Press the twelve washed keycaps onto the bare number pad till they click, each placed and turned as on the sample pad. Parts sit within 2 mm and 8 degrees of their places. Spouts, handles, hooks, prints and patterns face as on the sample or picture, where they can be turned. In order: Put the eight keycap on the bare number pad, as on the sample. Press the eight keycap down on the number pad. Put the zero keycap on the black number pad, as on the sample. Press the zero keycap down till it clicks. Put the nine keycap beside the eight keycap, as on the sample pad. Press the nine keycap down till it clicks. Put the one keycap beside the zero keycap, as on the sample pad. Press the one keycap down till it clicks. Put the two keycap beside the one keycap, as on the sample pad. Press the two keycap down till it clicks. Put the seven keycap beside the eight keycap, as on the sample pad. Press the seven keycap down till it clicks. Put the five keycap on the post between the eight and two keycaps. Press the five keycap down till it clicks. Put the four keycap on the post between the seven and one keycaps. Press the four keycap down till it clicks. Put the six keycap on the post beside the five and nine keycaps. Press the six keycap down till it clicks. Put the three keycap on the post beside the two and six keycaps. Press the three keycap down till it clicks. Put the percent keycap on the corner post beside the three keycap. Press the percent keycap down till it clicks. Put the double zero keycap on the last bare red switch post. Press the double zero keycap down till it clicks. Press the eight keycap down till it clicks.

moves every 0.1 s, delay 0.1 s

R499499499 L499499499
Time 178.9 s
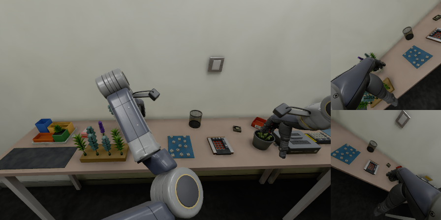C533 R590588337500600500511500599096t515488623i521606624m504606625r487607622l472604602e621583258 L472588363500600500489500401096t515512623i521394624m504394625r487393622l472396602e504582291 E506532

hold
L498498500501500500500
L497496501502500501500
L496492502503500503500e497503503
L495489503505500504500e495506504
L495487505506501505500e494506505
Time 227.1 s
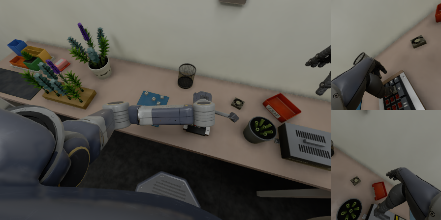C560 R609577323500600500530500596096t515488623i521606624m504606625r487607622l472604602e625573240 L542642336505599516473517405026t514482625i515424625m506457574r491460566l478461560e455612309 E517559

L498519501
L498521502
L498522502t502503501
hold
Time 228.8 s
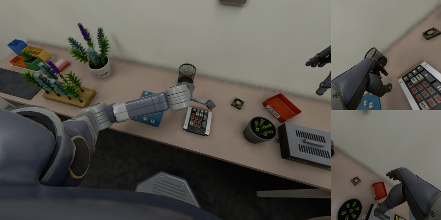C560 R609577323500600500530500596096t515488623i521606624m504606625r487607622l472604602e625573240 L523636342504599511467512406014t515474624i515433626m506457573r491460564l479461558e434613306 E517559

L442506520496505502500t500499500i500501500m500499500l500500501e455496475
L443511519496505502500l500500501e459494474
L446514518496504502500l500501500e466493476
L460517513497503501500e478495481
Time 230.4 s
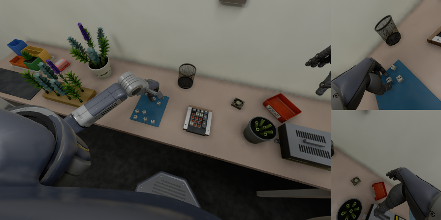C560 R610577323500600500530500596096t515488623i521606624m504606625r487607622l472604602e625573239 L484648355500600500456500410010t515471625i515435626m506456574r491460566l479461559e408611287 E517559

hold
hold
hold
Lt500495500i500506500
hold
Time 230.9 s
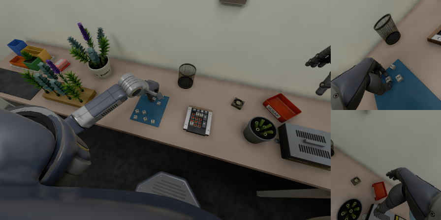C560 R610577323500600500530500596096t515488623i521606624m504606625r487607622l472604602e625573239 L484649355500600500456500410010t515470625i515436626m506456574r491460566l479461559e409612286 E517559

Lt500495500i501506500
Lt500499499
Lt500496498i501505498m500500498r499500499l500499499
Lm500500497r499500498l500499498
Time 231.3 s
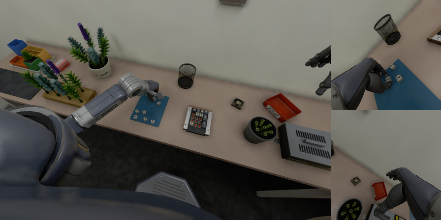C560 R610577323500600500530500596096t515488623i521606624m504606625r487607622l472604602e625573239 L484649355500600500456500410005t515468625i516440626m506456574r491460566l479461559e409612286 E517559

L502495497500502500500t500494499i500505498m500500497r500500497
L506485494500506500500i500505499m500500497l501500498
L514478489500512500500
L523479482500520500500t501495499r500499499
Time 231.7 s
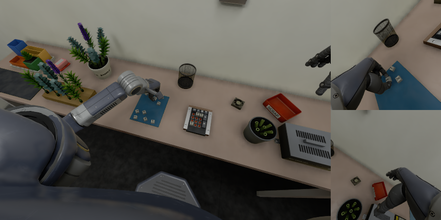C560 R610577323500600500530500596096t515488623i521606624m504606625r487607622l472604602e625573239 L485646354500600500452500412004t515467624i516441626m507456571r490460563l478460557e408611288 E517559

L529483478500526500500
L531488477500527500500e501484523
L531492478500527500500
L531495478499527499500
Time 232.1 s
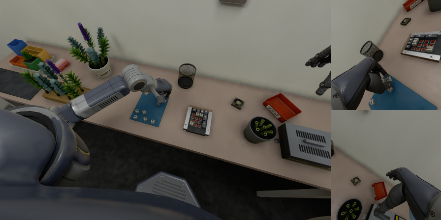C560 R610577323500600500530500596096t515488623i521606624m504606625r487607622l472604602e625573239 L497639346500600501425500434004t515467625i516441626m507456570r490459562l479461557e408604296 E517559

L531497477499527499500
L531498477500527499500
L531499477500526500500
L530500477500526500500e522491523
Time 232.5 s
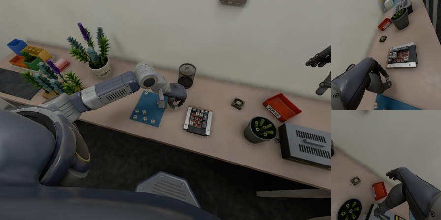C560 R610577323500600500530500596096t515488623i521606624m504606625r487607622l472604602e625573239 L513637335500600500403500475004t515467625i516441626m507456570r490459562l479461557e413600306 E517559

L530503477500527499500e525492521
L530505477500527499500
L526506481500523500500
L518508487500516500500
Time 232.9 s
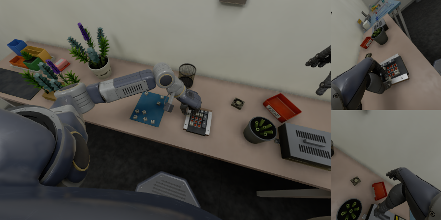C560 R609577323500600500530500596096t515488623i521606624m504606625r487607622l472604602e625573239 L526639325500600500401500516004t515467625i516441626m507456570r490459562l479461557e424597315 E517559

L509507492500509499500
L503503496
hold
hold
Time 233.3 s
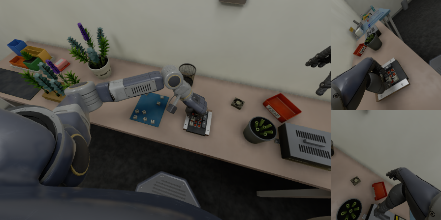C560 R609577323500600500530500596096t515488623i521606624m504606625r487607622l472604602e625573239 L530641322500600500404500527004t515467625i516441626m507456570r490459562l479461557e430597317 E517559

hold
hold
L498505499
L497509498500499500500
L497508499
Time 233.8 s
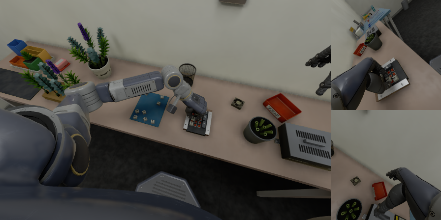C560 R609577323500600500530500596096t515488623i521606624m504606625r487607622l472604602e625573239 L530642322500600500404500527004t515467625i516441626m507456570r490459562l479461557e430598317 E517559

L498505499
L499503500
hold
hold
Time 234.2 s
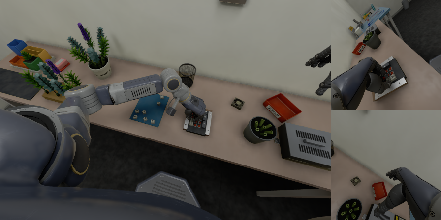C560 R609577323500600500530500596096t515488623i521606624m504606625r487607622l472604602e625573239 L530645322500600500403500526002t515465624i516442626m507456570r490459562l479461557e430599316 E517559

L499500499
Lt501497499i501503499l500500499
Lt500499500i500501500l500500499
Lt500501500i500499500l500500501
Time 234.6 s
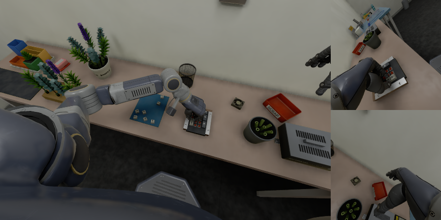C560 R609577323500600500530500596096t515488623i521606624m504606625r487607622l472604602e625573239 L530645322500600500403500526002t515465624i516442626m507456570r490459562l479461556e430599316 E517559

Lt500502500i500498500l500500501
Lt500504500i500497500
Lt500505500i499495500
Lt500513500i499486499m500500502r500500502l500500501
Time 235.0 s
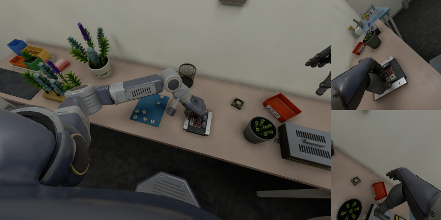C560 R609577323500600500530500596096t515488623i521606624m504606625r487607622l472604602e625573239 L530645322500600500403500526005t515468624i516439626m507456570r490459562l479461557e430599316 E517559

Lt500512500i499481499l500500502
Li499480499m500500502
Li500493500m500500502r500500502
Li500502501m500500502l501500501
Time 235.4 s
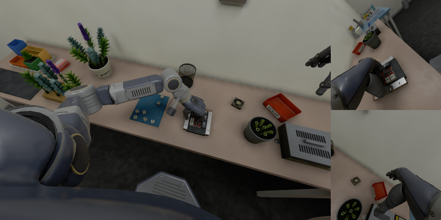C560 R609577323500600500530500596096t515488623i521606624m504606625r487607622l472604602e625573239 L530645322500600500403500526026t515480624i515422625m507456572r490459564l478461558e430599316 E517559

L500494499i500504501
L502489499500500498500i500504500r500501501
L507486499499501493500i500502500e500500500
L512486499497501489500e500504497
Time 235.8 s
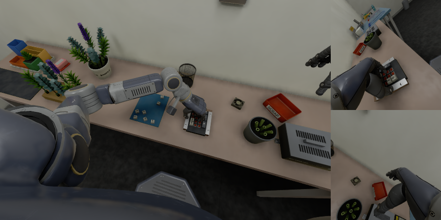C560 R609577323500600500530500596096t515488623i521606624m504606625r487607622l472604602e625573239 L531643322501600500403501526027t515482624i515424625m507456574r490459566l479461559e430599316 E517559

L512491499497500490500
L508496499498500493500
L504499499
hold
